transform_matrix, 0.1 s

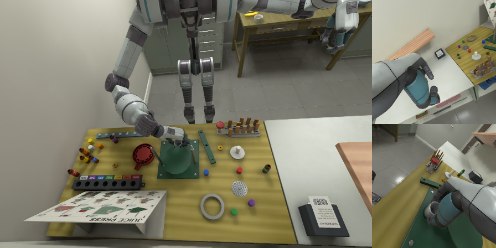R 600 -106 56, -1 -1 -100, 0 100 -1, 40, tips 22 26 153, 29 86 155, 6 86 154. L 383 572 421, 0 0 -100, -100 0 0, 12, tips 24 -35 133, 26 -81 135, 9 -54 93. Base. Camera 1045 53 899, -55 -12 -82, -2 99 -13
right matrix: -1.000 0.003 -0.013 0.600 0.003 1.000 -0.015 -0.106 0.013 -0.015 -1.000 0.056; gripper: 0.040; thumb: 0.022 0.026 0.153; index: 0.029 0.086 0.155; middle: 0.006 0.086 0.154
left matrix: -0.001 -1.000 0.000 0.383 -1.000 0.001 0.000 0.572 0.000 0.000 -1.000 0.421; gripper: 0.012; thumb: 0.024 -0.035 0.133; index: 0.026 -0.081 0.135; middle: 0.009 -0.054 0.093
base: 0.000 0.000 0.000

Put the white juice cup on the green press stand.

right matrix: -1.000 0.003 -0.013 0.600 0.003 1.000 -0.015 -0.106 0.013 -0.015 -1.000 0.054; gripper: 0.025; thumb: 0.023 0.039 0.151; index: 0.029 0.079 0.153; middle: 0.006 0.081 0.153
left thumb: 0.024 -0.036 0.133; middle: 0.009 -0.055 0.093
